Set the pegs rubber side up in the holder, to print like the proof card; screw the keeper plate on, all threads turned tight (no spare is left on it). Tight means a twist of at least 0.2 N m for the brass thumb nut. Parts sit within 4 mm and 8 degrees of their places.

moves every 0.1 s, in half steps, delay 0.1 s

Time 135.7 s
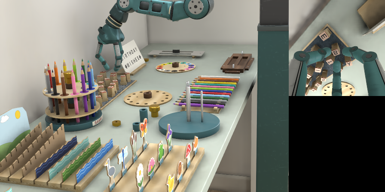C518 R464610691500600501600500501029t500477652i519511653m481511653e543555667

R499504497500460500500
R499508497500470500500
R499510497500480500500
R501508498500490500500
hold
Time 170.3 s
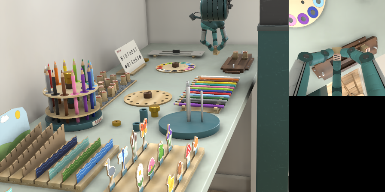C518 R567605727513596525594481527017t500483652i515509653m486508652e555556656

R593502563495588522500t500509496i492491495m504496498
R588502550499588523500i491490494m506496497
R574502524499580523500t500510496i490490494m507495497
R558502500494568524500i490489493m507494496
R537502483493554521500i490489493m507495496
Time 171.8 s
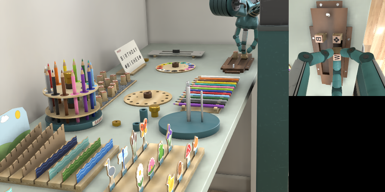C518 R596613736491599507565511425017t500483652i515509653m486508652e567555671

Ri492492496m504496498
Ri492492496m503496498
R502500505498502499500i492492495m503497498
R502502510498504499500i492492495m503497498
R504502512497504501500i492492495m503497498
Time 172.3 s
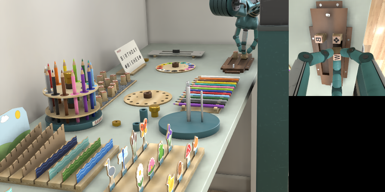C518 R596613736491599507565511424017t500483652i515509653m486508652e567555671

R504502512497506501500i492492495m503496498
R502502510i492492495m503496498
R501506503i492492495m503496498
R502504501i492492495m503496498
R504502500i492492495m503496498
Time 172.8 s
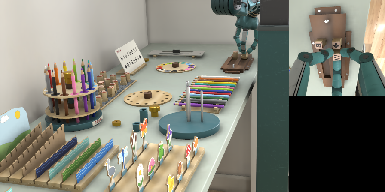C518 R597614738491599505562509422017t500483652i515509653m486508652e568555673

R507502499i492492495m503496498
Ri492492495m503496498
R500504500500500494500t501507497i492492495m503496498
R496506500503500488500i492492495m503496498
R493506501504500484500i492491495m504496498
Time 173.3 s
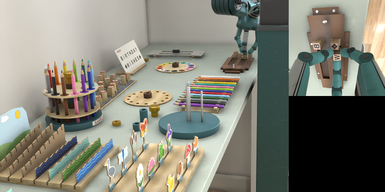C518 R598615738493600505562509422017t500483652i515509653m486508652e568555673

R491506505504500484500i492492495m503496498
R494506508498500490500t501508497i492492495m503496498
R501506509490500498500i492492495m503496498
R503504508490500502500i492492495m503496498
R502502505495500502500i492492496m503496499
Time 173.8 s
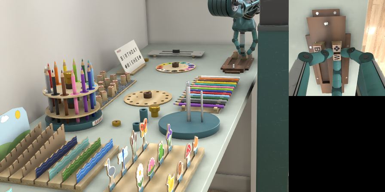C518 R597616739502600504563502422017t500483652i515508653m486508652e566555672

Ri492492495m503496498
Ri492491495m504495498
Rt501510496i490490494m506494497
Rt500507497i493493496m504496498
Rt500502499i498498499m501499499
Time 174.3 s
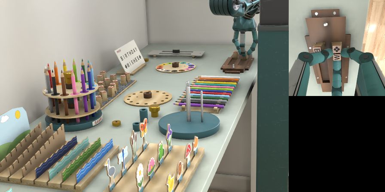C518 R597616740501600502563501422017t500483652i515508653m487508652e567555673

Rt500499500i501500500m499501500
Rt500498500i501501500m498501500
Rt500498500i502501500m498501500
Rt500498500i502501500m497502500
Rt500498500
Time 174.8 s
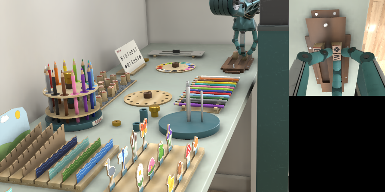C518 R597616740501600502563501422021t500481653i516510653m485509652e567555673

Ri502501500
R498498499
R498488499
R500478500
R500470500
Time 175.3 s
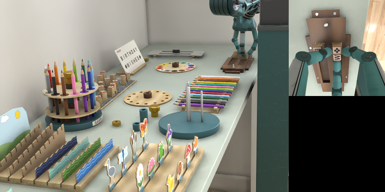C518 R597615740501600502563501422026t500479653i519511653m482510652e567555673

R496466498
R484476491500494500500
R466488482500488500500
R442496472498480499500
R423496461498474499500
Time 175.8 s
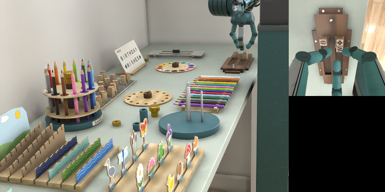C518 R595609739501600502565501424026t500479653i519511653m482510652e565555671

R403498451500466500500
R390498446499462502500
R386498442499460502500
R388498442499460502500
R387500444499460502500
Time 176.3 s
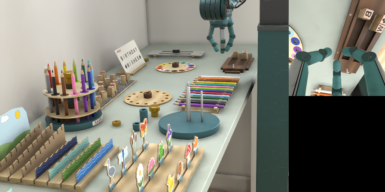C518 R569608726501600502585500447026t500479653i519511653m482510652e555556656

R387502444499460502500
R385502443499460502500
R387502444499460502500i499500499m499500500
R387502444499460502500
R387502444497460501500
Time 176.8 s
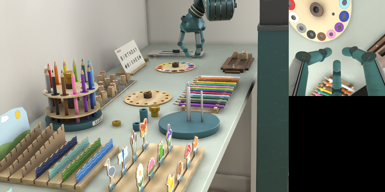C518 R539608711501600502598499481026t500479653i519511653m482510652e558553641

R384502445499460502500
R384504445499460502500
R384504445498462504500
R382504444497462503500
R382504444497460501500
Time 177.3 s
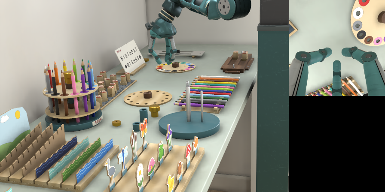C518 R513609697501600502599498514026t500479653i518510652m482510652e570554648

R382504444499460502500
R382504444499460502500
R384504445497462503500
R392504448497464501500
R400506454497468501500
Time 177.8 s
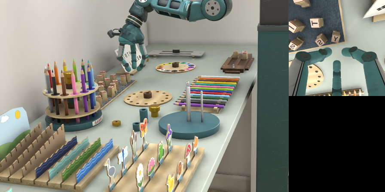C518 R481610681501600501586499551026t500479653i518510652m482510652e556556663

R416506463497472501500
R432504470497478501500
R455504479499484502500
R469504485499490502500
R485502494499494502500
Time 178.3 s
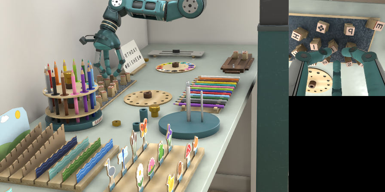C518 R461612671501600500572499570026t500479653i518510652m482510652e537553667

hold
hold
R500500500i501500500m499500500
R497510501500498500500t500499499i501501500
R497518503499496502500t500499499
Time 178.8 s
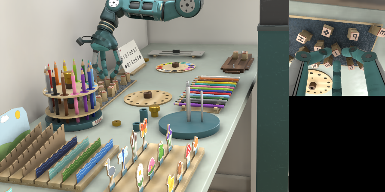C518 R459612671500600500570500571026t500479653i518510652m482511652e535553667

R498520504t500499500
R499514502500498500500
R500508500
hold
hold
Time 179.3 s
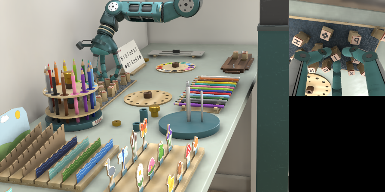C518 R458616671500600500568500573028t500477652i519511652m481511652e534553668

hold
R502500496t500505500i496498500m504498500
R502500494
Rt500505500
Ri496498500m504498500
Rt500500499i496498500m499500500
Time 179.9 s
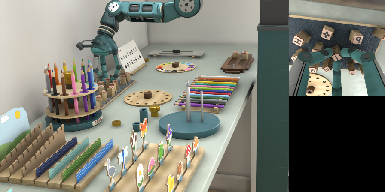C518 R459616670500600500568500573020t500482653i516509652m484509653e535553668

hold
Ri496498500
Ri496498500
Rt500499501i496498500
Ri495497500
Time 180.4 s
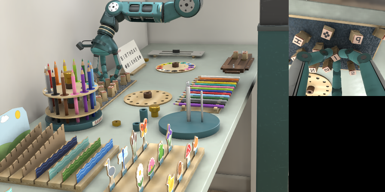C518 R459616670500600500568500573018t500481652i511506653m483510653e535553668

Ri495497500
Ri495497500
Rt500503499i498499499m502499499
Rt500507497i495497496m507496497
Rt500506500i498499500m505497500
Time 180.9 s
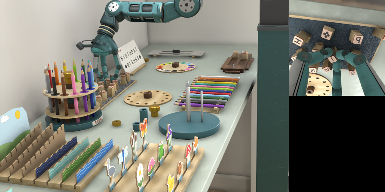C518 R459616670500600500568500573013t500481653i505503652m483510652e535553668

Rt500501499i498499499m501499499
Rt500504498i494497497m505497497
R500498500t500508495i490494493m510495494
R500486500m511494494
R500470500m510494495
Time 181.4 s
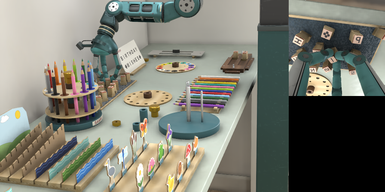C518 R459616670500600500568500573009t500483652i503502651m485509652e535553668

R500454500
R501448503502500501500
R500464515506496502500
R500486532513490505500
R502498548522476509500
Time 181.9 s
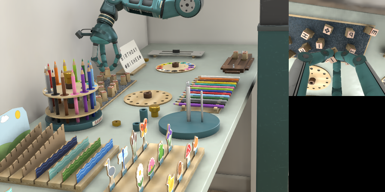C518 R459606671499600502568500574009t500483652i503502651m485509652e535553668

R512500559530460512500
R537500561534448512500
R562498554532444511500
R586496534526442506500
R599496517520444504500
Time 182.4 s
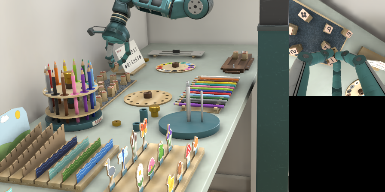C518 R467605687482595524534483593009t500483652i503502651m485509652e543555667

R598498530524446504500
R591500547531450504500
R592500538524454495500
R598498519513458484500
R603498528520460484500
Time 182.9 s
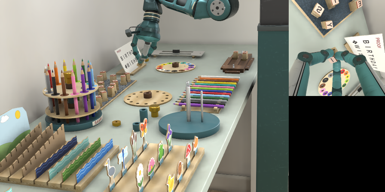C518 R492605695469590531490464593009t500483652i503502651m485509652e562556659

R604500546531462489500
R606502557533464488500
R605500561532466481500
R605500559528464470500i492496496m510494495
R608502554524460462500
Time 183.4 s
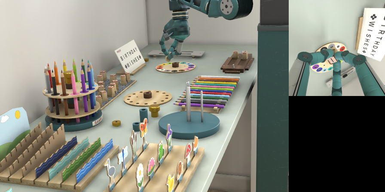C518 R519604707468585541455448573009t500483652i503502651m485509652e571554647

R612504549514458456500
R614504548504458454500
R606502562496462457500
R598500576491468459500
R600502578488462460500
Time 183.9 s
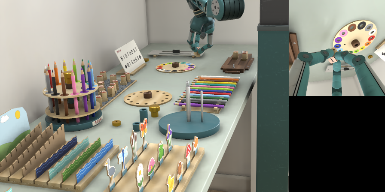C518 R548605721484592536418467546009t500483652i503502651m485509652e564554644

R602504573488452462500
R598504578488448467500
R588502584486448470500
R578502572478448474500
R573504548473450476500
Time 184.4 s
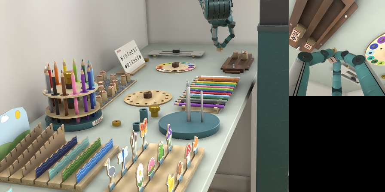C518 R573606739499598520400497509009t500483652i503502651m485509652e558556662

R561504515474460478500
R548500488476474484500i492497495m510493495
R532498481483488489500
R520500484490494492500i492497495m510493495
R508516490i493497496m510493495
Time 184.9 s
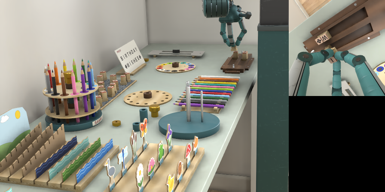C518 R586607740510600500402510482009t500483652i503502651m485509652e558556671

R503530497i493497496m510493495
R499534502i493497496m510493495
R499526502i493497496m510493495
R500514500i493497495m510493494
R500506500i493497495m510492494
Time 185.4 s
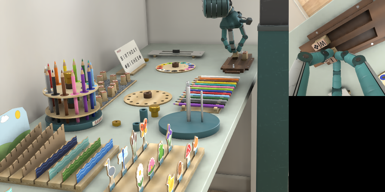C518 R586613739511599500402511481009t500483652i503502651m485509652e558556670

Ri493497495m510492494
Ri493497496m509493495
Ri493497496m509493495
R497500501503500499500i493497496m510492495
R496502500505498498500i493497496m510492495
R494504500i493497496m510492495
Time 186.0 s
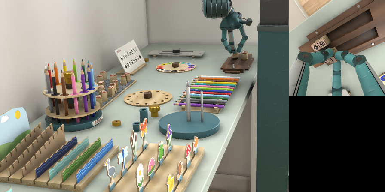C518 R586614739511599500402511481009t500483652i503502651m485509651e558556670

R496502500i493497496m510492494
R495502502i493497496m510492494
Ri493497496m510492494
R500504500505500504500i493497496m510492494
R503506497510500508500i493497496m510492494
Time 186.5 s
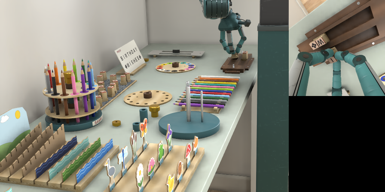C518 R585614739512599502403512481009t500483652i503502651m485509652e558556669

R508510497512500512500i493497496m510492494
R509508499513500510500i493497496m510492494
R509506504505500509500i493497496m510492494
R506504507492500508500i493497497m509492495
R503502508490500504500i493497497m509492495
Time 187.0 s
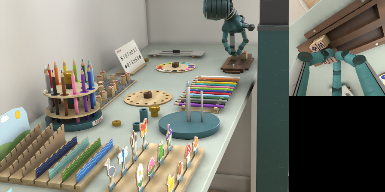C518 R586616739505599511402506482009t500483652i503502651m485509651e558556665

Ri493497496m509492494
R500500500498500499500i493497496m510492494
Ri493497496m510492494
Ri493497496m510492494
Ri494497496m510492494
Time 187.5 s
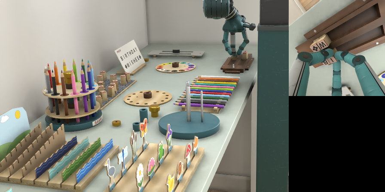C518 R587616740502600506402503481009t500483652i503502651m485509651e559556668

Ri494497496m510492494
Ri494497496m510492494
Rm510492494
Ri494497496m510491494
Rt500504498i497499498m505496497
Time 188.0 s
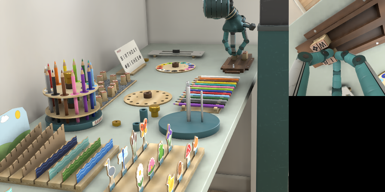C518 R587616740502600506402503481009t500483652i503502651m485509651e559556668

Rt500501500i499500500m501500500
Rt500499500i501500500m499500500
Rt500498500i501501500m499501500
Rt500498500i502501500m498501500
Rt500497500i503502500m498501500
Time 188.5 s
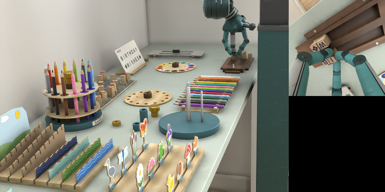C518 R587616740502600506402503481012t500481652i504502651m483510652e559556668

Rt500497500i503502500m497502500
Rt500498500i505503500m498501500
Rt500501500i510506501m499500500
Ri511506501m501499500
R500494500t500501500
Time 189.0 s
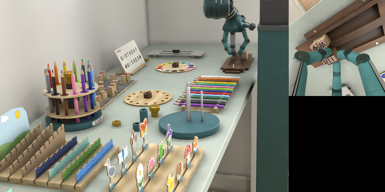C518 R587616740502600506402503481019t500478652i508505651m481511652e559556668

R500486500
R500476500
R500466500
R492468503500498500500
R478480512500494500500
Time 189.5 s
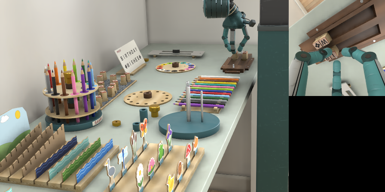C518 R587612740502600506402503481025t500479652i518510652m482510652e559556668

R456488508496492498500
R435488490490492498500
R418484464486492496500
R407480437484492498500
R403478421483490499500
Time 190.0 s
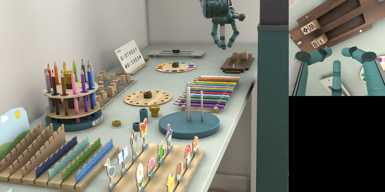C518 R574607738504600500403504475025t500479652i518510652m482510652e557556668

R401478415482486501500
R400480417486476503500
R398482418489466506500
R397482420495456511500
R396482422501444513500
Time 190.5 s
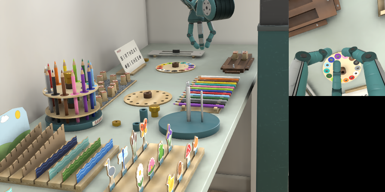C518 R548601717505599489409500458025t500479652i518510652m482510652e559556659

R394480421502438516500
R393482423501436518500
R394482426499438517500
R392482427500442515500
R390482426502446516500
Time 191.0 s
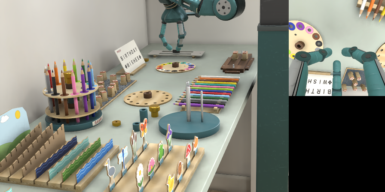C518 R521597697499600492443493418025t500479652i518510652m482510652e567555657

R390484426503450514500
R390484426503456514500
R389486428504464512500
R389486428505470509500
R387486429506474507500
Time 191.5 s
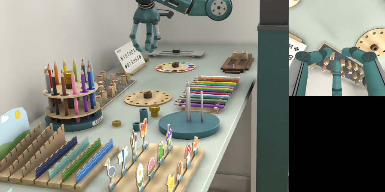C518 R493592679491599494482493402025t500479652i518510652m482510652e557556662

R386486431506478502500
R387488433505482498500
R388486432504486495500
R389484428502490490500
R399482419501490487500
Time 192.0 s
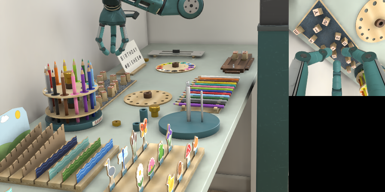C518 R464589660492600498501498400025t500479652i518510652m482510652e530551656

R417476407502488490500
R438478400502488494500
R455488401
R458500418500500500500
R450506438500506500500
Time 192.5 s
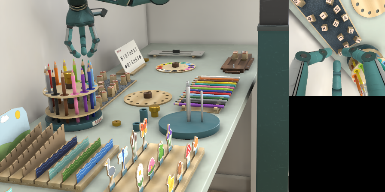C518 R444584637500600500510500400025t500479652i518510652m482510652e506536642

R449508457500510500500
R458508472500510500500
R475506483
R490502492499502502500
R501500498
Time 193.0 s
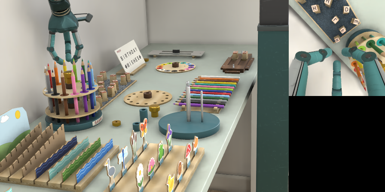C518 R433586625501600500503500400025t500479652i518510652m482510652e493519634

hold
hold
hold
hold
R499502502
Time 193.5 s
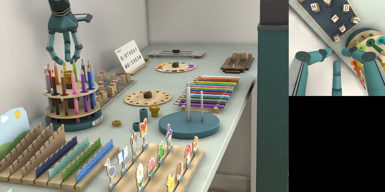C518 R433586625500600500503500400025t500479652i518510652m482510652e493519634

hold
hold
hold
R500502500
R500514500e498512499
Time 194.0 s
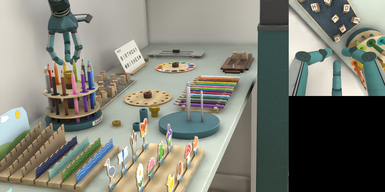C518 R433586625500600500503500400025t500479652i518510652m482510652e493519634

R500530500e498528499
R500546500e498538499
R498548499e496538498
R500548500e496538498
R500540500e498540499
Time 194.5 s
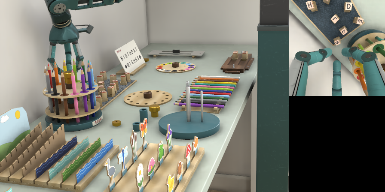C518 R433595625500600500503500400025t500479652i518510652m482510652e493526634

R500540500e500540500
R500540500e500540500
R500540500e500540500
R500538500e500542500
R500538500e500542500
